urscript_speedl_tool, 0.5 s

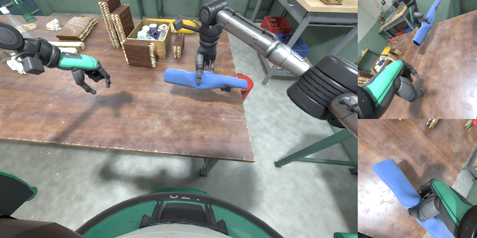R 80 373 437, -5 82 -57, 7 57 82, 28, tips 20 18 125, 19 63 127, 4 58 127, -13 55 122, -28 52 109. L -277 333 352, 0 100 -1, -76 0 -65, 20, tips 15 -22 124, 16 -72 125, 6 -43 74, -10 -41 66, -21 -39 60. Base. Head 4 52. Camera 526, 0 83 55, 100 1 0

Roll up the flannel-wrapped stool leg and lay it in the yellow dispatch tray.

speedl(in_tool([0.000, 0.000, 0.000, 0.00, 0.00, 0.00]), a=5) # right
rq_move(219) # right
set_thumb([0.000, 0.000, 0.000]) # right
set_index([0.000, 0.000, 0.000]) # right
set_middle([0.000, 0.000, 0.000]) # right
set_ring([0.000, 0.000, 0.000]) # right
set_little([0.000, 0.000, 0.000]) # right
speedl(in_tool([0.000, 0.000, 0.000, 0.00, 0.00, 0.00]), a=5) # left
rq_move(201) # left
set_thumb([0.000, 0.000, 0.000]) # left
set_index([0.000, 0.000, 0.000]) # left
set_middle([0.000, 0.000, 0.000]) # left
set_ring([0.000, 0.000, 0.000]) # left
set_little([0.000, 0.000, 0.000]) # left
set_base([0.001, 0.027, 0.034])
set_head([0.00, 0.00])
